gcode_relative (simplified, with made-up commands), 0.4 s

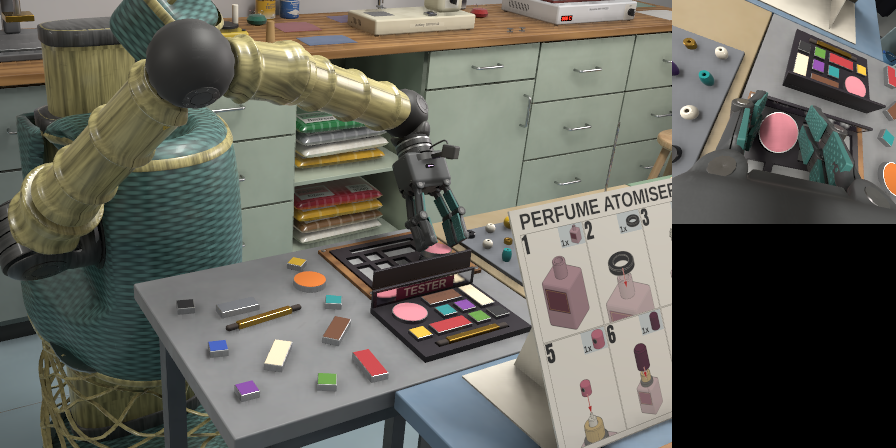R 460 355 58, 68 -9 -73, -7 -100 6, 53. Camera 1392 -482 641, -76 50 -42, 54 84 5

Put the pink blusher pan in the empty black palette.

G91 G1 X-0.5 Y-0.7 Z-5.2 A-0.1 B0.0 C0.5 S51.4
